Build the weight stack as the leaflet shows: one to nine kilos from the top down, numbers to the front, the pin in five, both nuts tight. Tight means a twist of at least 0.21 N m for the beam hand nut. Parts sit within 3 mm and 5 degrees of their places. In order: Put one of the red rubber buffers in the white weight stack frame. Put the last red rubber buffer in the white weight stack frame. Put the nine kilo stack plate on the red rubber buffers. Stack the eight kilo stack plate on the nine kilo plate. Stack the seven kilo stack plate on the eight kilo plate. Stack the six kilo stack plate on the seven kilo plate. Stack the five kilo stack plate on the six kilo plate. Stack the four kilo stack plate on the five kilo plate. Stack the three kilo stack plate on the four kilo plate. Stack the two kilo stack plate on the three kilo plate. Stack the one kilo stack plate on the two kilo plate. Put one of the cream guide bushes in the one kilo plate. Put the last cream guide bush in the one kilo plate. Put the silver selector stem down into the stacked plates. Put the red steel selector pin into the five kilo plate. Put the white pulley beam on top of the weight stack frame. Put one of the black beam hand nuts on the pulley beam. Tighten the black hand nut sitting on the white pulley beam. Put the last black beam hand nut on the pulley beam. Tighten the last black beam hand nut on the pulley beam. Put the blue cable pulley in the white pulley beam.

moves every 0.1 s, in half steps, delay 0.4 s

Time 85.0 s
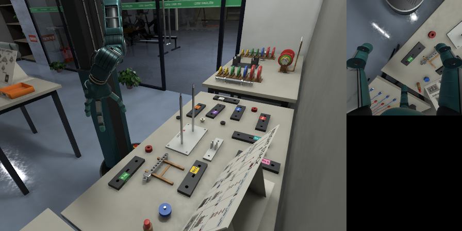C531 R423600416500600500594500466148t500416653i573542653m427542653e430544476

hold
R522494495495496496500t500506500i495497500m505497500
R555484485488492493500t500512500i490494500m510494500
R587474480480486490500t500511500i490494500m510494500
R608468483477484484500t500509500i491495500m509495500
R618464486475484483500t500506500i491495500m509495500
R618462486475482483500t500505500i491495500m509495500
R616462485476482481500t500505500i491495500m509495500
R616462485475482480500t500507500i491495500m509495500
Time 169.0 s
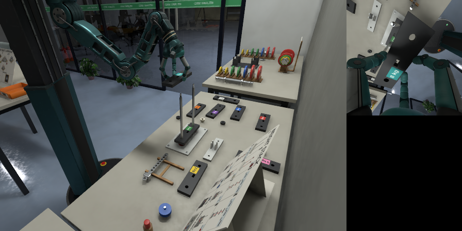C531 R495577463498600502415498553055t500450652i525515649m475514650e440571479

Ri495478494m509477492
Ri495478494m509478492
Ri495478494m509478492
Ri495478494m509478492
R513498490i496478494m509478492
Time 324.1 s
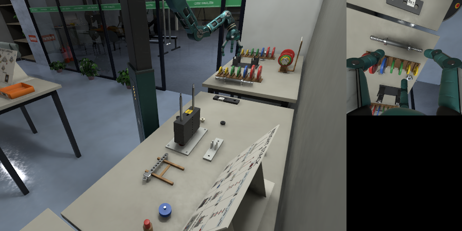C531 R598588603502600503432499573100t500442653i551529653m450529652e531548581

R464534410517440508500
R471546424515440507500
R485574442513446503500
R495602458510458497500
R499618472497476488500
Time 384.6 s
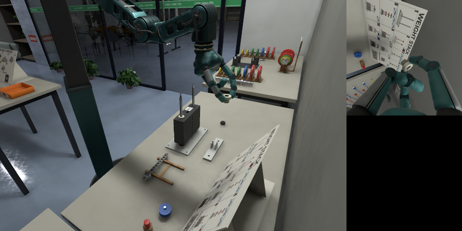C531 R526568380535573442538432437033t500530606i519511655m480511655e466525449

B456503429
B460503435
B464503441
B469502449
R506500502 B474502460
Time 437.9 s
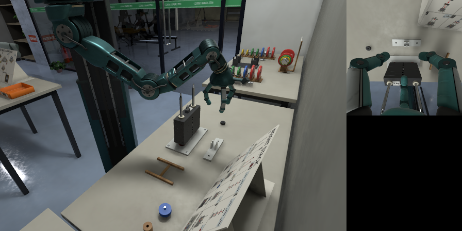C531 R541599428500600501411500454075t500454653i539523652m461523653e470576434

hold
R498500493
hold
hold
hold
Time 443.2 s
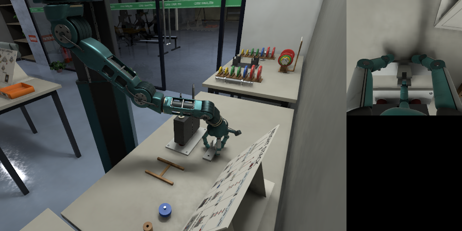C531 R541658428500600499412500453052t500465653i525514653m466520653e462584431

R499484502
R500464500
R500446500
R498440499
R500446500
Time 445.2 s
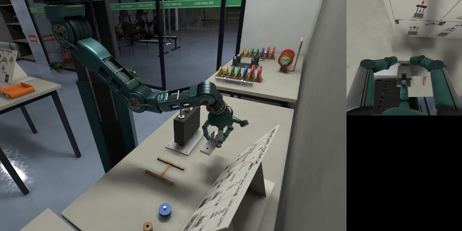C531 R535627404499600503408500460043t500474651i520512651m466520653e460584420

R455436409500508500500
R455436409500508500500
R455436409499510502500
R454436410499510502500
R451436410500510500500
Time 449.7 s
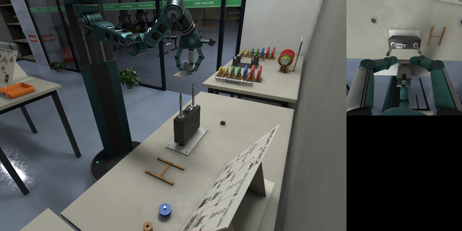C531 R512567452498600502413499451043t500474651i520512651m466520653e453543478

hold
R501524498 B500500500
R500548500
R499556502
R500550500
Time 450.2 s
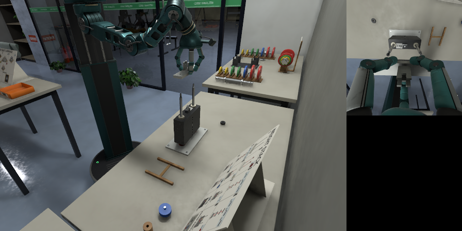C531 R512567453498600502413499451043t500474651i520512651m466520653e453543478

R500544500
R500534500
R499516502
R499502502
hold
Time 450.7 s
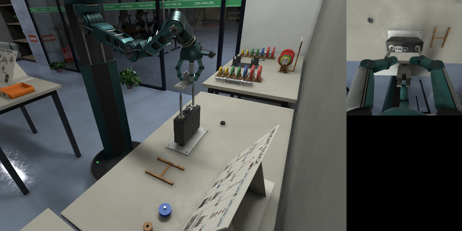C531 R512580453498600502413499451043t500474651i520512651m466520653e451550480

hold
R500498500
hold
R498502499
R498506499501500498500
R498508499
R498510499
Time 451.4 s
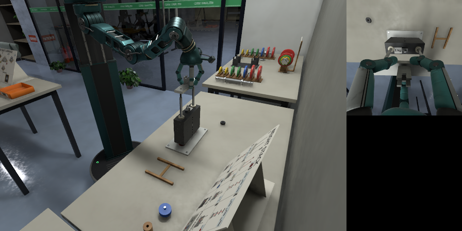C531 R512583453498600502413499451043t500474651i520512651m466520653e451553480

R498512499
R499512502
R499508502
hold
hold
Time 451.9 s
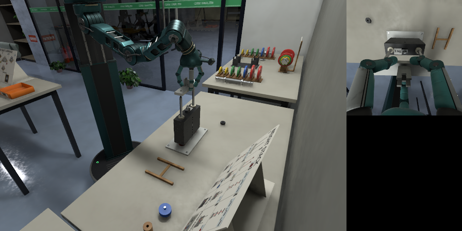C531 R512586452499600503413500451043t500474651i520512651m466520653e450554480

hold
hold
hold
R498496499
hold
hold
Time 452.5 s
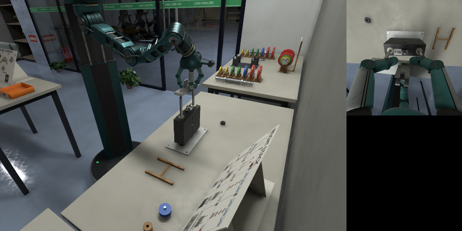C531 R512587453499600503413500451041t500475650i520511651m466520653e450555481

R498498499
hold
R498500499
R498512499
R498522499
R498516499
hold
R499504502
hold
Rt500494500i503502499m494503500
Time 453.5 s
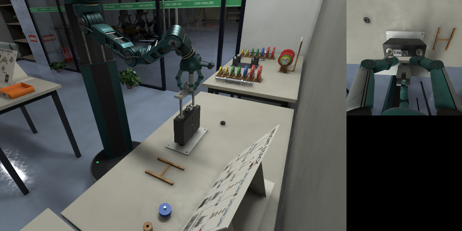C531 R512590452499600503413500451041t500476650i519511651m466520653e449557481

Rt500495500m493504501
Rt500495499
R499502502t500494500i503502499m493504500
Rt500493500i503502499
R500500500t500493501
Rt500496501i505503501
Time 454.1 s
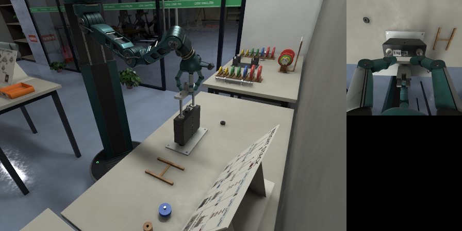C531 R512590452499600503413500451049t500471650i521512650m461523653e449557481

Rt500498501i506503502
Rt500497502i506504502
Rt500496502i506504502
Rt500496501i506503501m500500499
Ri505503501
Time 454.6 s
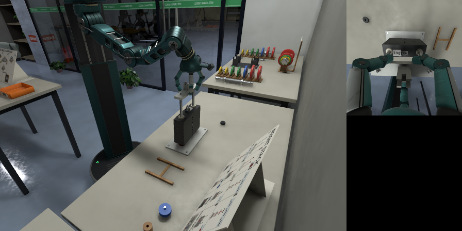C531 R511591452499600503413500451062t500463650i526515649m455526653e449557481

hold
R500494500t500502501i498499501m502499500
R500464500t500508500i493496500m507496500
R500432503t500511500i490494500m510494500
R503416515498496499500t500512500i491495500m510494500
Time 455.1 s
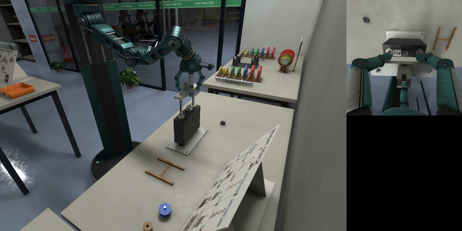C531 R511591452499600503413500451072t500458652i534520652m456526652e449557481

R510422536497488500500t500504500i496498500m510494500
R522454573497476500500t500504500i497498500m510494500
R530492605496466499500t500501500i499500500m504498500
R529524619497462498500t500508498i491495497m506496498
R522544614497462498500t500501500i499500500m502499500
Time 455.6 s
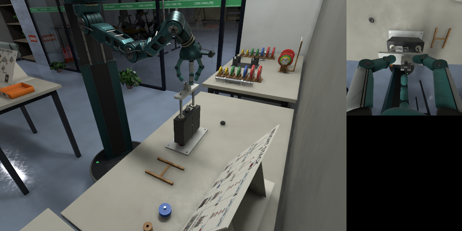C531 R512576455499600502414500449049t500471652i525515652m465520652e451551480

R506566602498466499500m504498501
R492582585501468498500t500499500i501500500m501499500
R478598564503472500500t500498501i502501501m502499500
R467610545503474500500
R460614532504478501500
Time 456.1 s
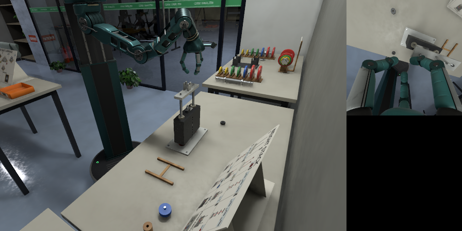C531 R519579483501600498435499424036t500475652i521512651m474515652e458557493

R455612525503480502500
R453612524502482501500
R452612526502482501500
R455606525500484503500
R461598523499486502500
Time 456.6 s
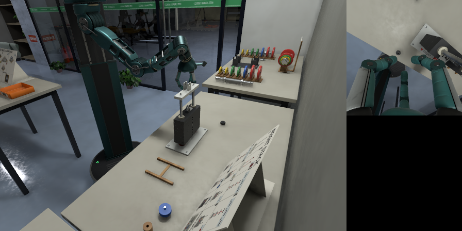C531 R511608497501600500455501411038t500472653i523513652m476514652e449577504

R475580516500490500500
R485558509
R495530503500498500500
R499510502
hold
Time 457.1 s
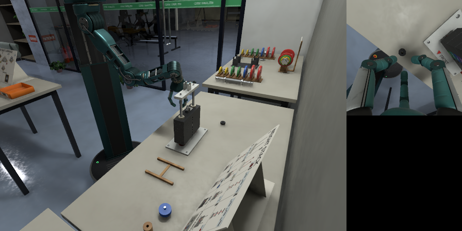C531 R499636504500600500469500405038t500472653i523513653m476514652e435592511

hold
R500526500
R499552502498500499500
R499558502
R500550500
R500540500
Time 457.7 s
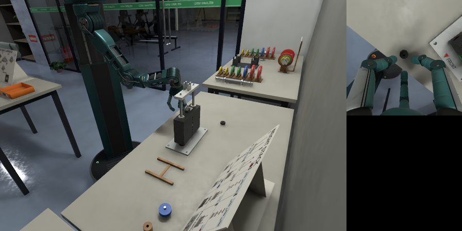C531 R498642505500600500470500404038t500472653i523513653m476514652e432594512

R500528500
R500514500
R500504500
hold
hold
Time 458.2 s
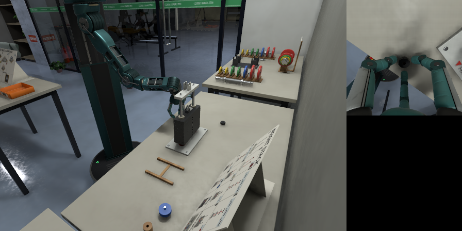C531 R498656505500600500471500404038t500472653i523513653m476514652e431595513

Rt500504500i497499500m502499500
Rt500506500i496497500m504498500
Rt500506500
Rt500506500i495497500m504498500
Rt500506500i495497500m504498500
Rt500506500i495497500m504498500
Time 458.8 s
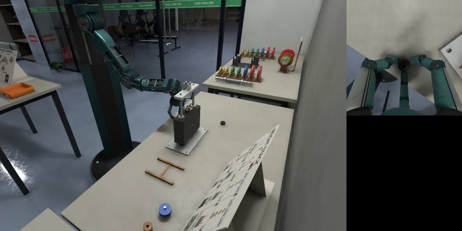C531 R498657505501600500470500404036t500474653i522513653m477513652e431595513

Rt500506497i493496496m506496497
Rt500517491i479488487m521488488
Rt500527483i467481475m532481476
Rt500529481i465480471m535480472
R500498500t500528482i466480473
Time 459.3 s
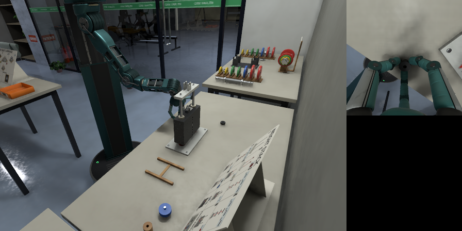C531 R498657505501600500470500404025t500481654i518510654m480511653e431595513

R500482500t500527483
R500464500m536480473
R500450500
R500444500
R500448500
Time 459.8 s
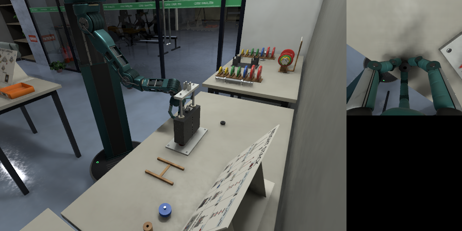C531 R498657505500600500470500404021t500484651i516509651m481511652e431595513

R500460500
R500478500
hold
hold
Ri466482474m536480472
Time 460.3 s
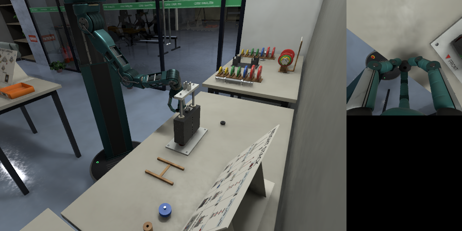C531 R498644505501600499470500404021t500484651i516509651m481511652e431595513

Ri466482474
R504484488500506503500i466482474
R512454466500516503500i466482474
R511424447502526501500i466482474
R502402443502534501500i466482474m536480472
R495390442500540500500i466482474m536480472
R492384443502544497500t500526484i466483474m536480472
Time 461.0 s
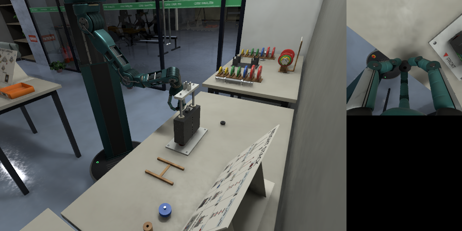C531 R498641504500600500469500405021t500484651i516509651m481511652e433594512

R493386441504544495500i466483474m536480472
R495388438503542492500i465483474
R501390434506538492500i465483474
R505392432509532492500i465483474
R508396425509524495500i465483474
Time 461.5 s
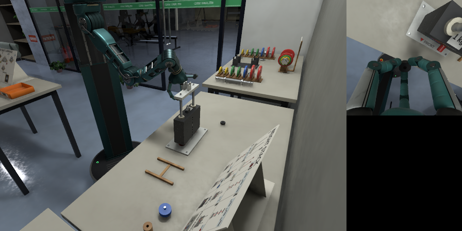C531 R499614489501600501440501420021t500484651i516509651m481511652e437588503

R511404417510516497500i465483474m536480471
R515420407503504502500i465483474m536480471
R518444397495490506500i465483474m536480471
R514474399490478510500i465483474m536480472
R502512413484468513500i465484474m536480472
